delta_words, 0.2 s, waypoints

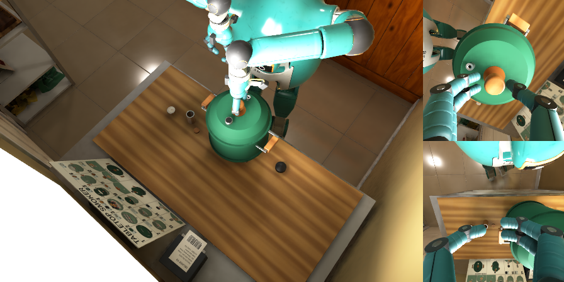R -23 915 755, 0 100 -1, 79 0 -62, 22, tips 0 -20 130, 12 18 130, -12 19 131. L 32 912 560, 1 100 -1, -23 -1 -97, 44, tips 0 31 146, 12 -31 146, -12 -30 146. Base. Camera 2087, -6 90 42, 100 6 0

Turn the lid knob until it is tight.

R right 0 close 1t500500500i500500500m500500500 L down 1 ccw 28 open 1t500500500i500499500m500500500 B500500500
